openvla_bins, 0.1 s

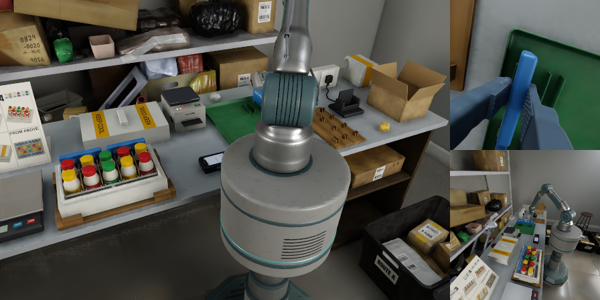R 236 -171 1459, -1 82 58, -91 23 -34, 19. Base. Camera 790, 1 -81 -58

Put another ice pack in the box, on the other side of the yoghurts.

128 120 122 128 128 128 27 128 128 128
